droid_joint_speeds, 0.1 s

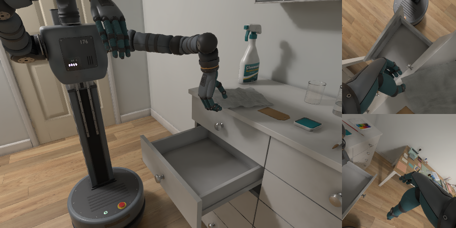R joints 122 6 -83 83 -96 96 -103, 445 65 1097, 0 0 -100, 100 0 0, 96, tips 15 -12 123, 21 106 124, 4 106 125, -13 107 122, -28 104 102. L joints 81 49 -69 67 69 -100 -88, 501 400 884, 14 71 -69, 14 68 72, 29, tips 15 -25 124, 21 -68 125, 4 -69 125, -12 -69 122, -28 -72 109. Torso joints 638. Camera 1058 -113 1196, -79 43 -44, 50 87 -3

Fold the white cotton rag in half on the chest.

[0.00, 0.00, 0.00, 0.00, 0.00, 0.00, 0.00, 0.00, 0.000, 0.000, 0.000, 0.000, 0.000, 0.000, 0.000, 0.000, 0.000, 0.000, 0.000, 0.000, 0.000, 0.000, 0.000, 0.01, -0.03, 0.00, -0.04, -0.01, 0.00, -0.01, 0.70, 0.000, 0.000, 0.000, 0.000, 0.000, 0.000, 0.000, 0.000, 0.000, 0.000, 0.000, 0.000, 0.000, 0.000, 0.000, 0.000]
